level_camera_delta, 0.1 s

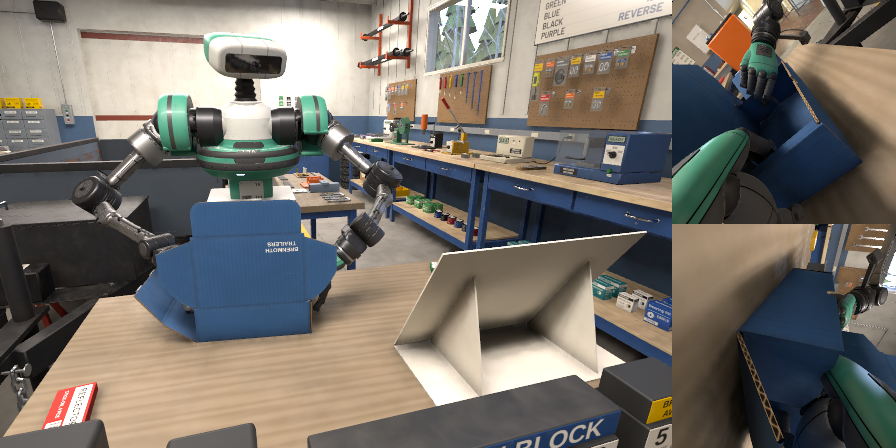R -285 412 702, 22 53 -82, 97 -8 21, 0, tips 19 37 107, 20 51 108, 7 45 62, -11 43 56, -22 42 51. L -66 421 759, -17 98 -14, 97 19 17, 29, tips 15 -25 124, 21 -69 125, 4 -69 126, -12 -69 121, -28 -72 109. Base. Camera 1252, 0 29 96, 100 0 0

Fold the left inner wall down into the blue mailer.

R499507501497499500501t502513492i502489491m500500500r500500500l500500500 L495503500504500482501t500500500i500500500m500500500r500501500l499500500 B500500500
